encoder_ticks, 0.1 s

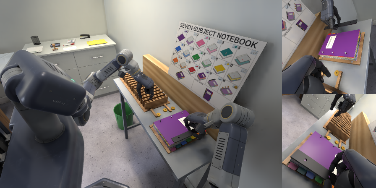R joints 24 81 -46 72 92 -100 -38, 515 -74 81, 0 0 -100, 6 100 0, 10, tips 17 29 106, 18 64 108, 6 45 63, -10 43 56, -22 42 51. L joints 60 90 -49 102 101 -93 -1, 435 203 124, 0 0 -100, -68 73 0, 22, tips 15 -21 125, 15 -72 125, 6 -44 74, -10 -40 66, -22 -39 60. Torso joints 338. Base. Camera 133 -320 594, 37 71 -60, 88 -47 -1
2316,2974,1525,2872,3095,905,1613,10,17,29,106,18,64,108,6,45,63,-10,43,56,-22,42,51,2727,3068,1490,3210,3192,991,2039,22,15,-21,125,15,-72,125,6,-44,74,-10,-40,66,-22,-39,60,338,0,0,2048

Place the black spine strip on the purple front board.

2243,2996,1506,2835,3080,942,1640,0,18,33,104,19,57,105,6,45,63,-11,43,56,-22,42,51,2727,3068,1490,3210,3192,990,2039,22,15,-21,125,15,-72,125,6,-44,74,-10,-40,66,-21,-39,60,337,0,0,2048
